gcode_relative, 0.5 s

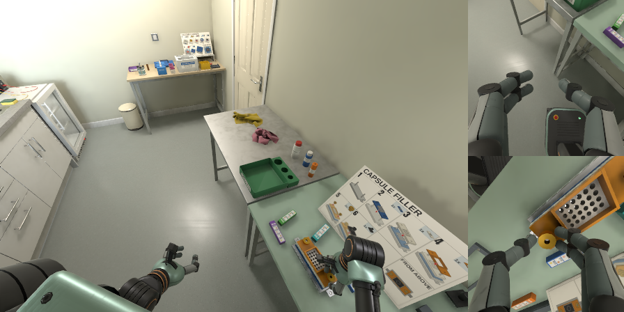R 412 -238 77, 0 0 -100, 100 6 0, 27, tips 0 -23 146, 12 21 147, -12 22 147. L 294 250 161, 68 0 -73, 0 -100 0, 38, tips 0 28 145, 12 -28 147, -12 -27 146. Base. Camera 130 27 823, 70 24 -67, 32 -95 0

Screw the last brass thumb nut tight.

T1 G91 G1 X1.0 Y-1.0 Z-0.1 A0.1 B0.0 C59.2 S27.1
T2 G91 G1 X0.0 Y0.0 Z0.0 A0.0 B0.0 C0.0 S38.5
